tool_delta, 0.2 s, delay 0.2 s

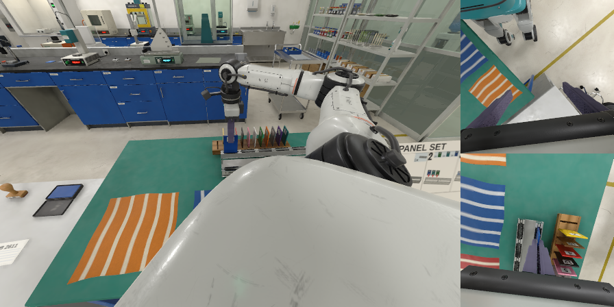R 2 404 540, 0 100 0, -8 0 100, 3. L -377 212 -79, 0 100 0, -47 0 -88, 128. Base. Head -62 42. Camera 550, 0 67 74, 100 0 0

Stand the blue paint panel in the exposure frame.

R500500511500500500497 L500500500 B500500500 E500500
